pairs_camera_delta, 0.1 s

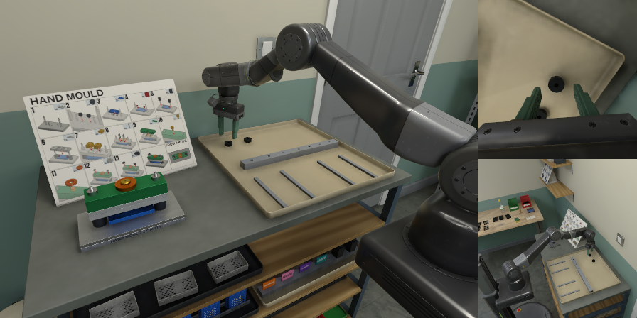R -41 -97 1099, -3 88 48, -84 -28 46, 52. Base. Camera 499, 3 -88 -48

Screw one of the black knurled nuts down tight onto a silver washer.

position x=+1 y=+3 z=+1 rotation rx=+0.1 ry=-3.5 rz=-2.0 | base forward=+0 left=+0 turn_left=+0.0
